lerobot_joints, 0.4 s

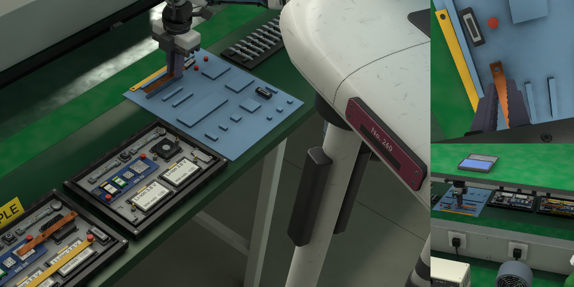R joints 34 94 -102 82 -84 79 -68, 828 64 35, 1 0 -100, -91 -41 -1, 13. Torso joints 578. Base. Camera -419 656 1040, 64 -38 -67, -44 -89 7
{"j1.pos": 33.7, "j2.pos": 94.2, "j3.pos": -101.8, "j4.pos": 81.6, "j5.pos": -84.3, "j6.pos": 78.6, "j7.pos": -67.6, "grip.pos": 12, "t1.pos": 578.1, "forward.pos": 0.0, "left.pos": 0.0, "turn_left.pos": 0.0}

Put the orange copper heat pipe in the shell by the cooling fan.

{"j1.pos": 36.8, "j2.pos": 97.8, "j3.pos": -99.8, "j4.pos": 95.2, "j5.pos": -83.2, "j6.pos": 79.3, "j7.pos": -57.4, "grip.pos": 0, "t1.pos": 578.1, "forward.pos": -0.2, "left.pos": 0.0, "turn_left.pos": 0.0}
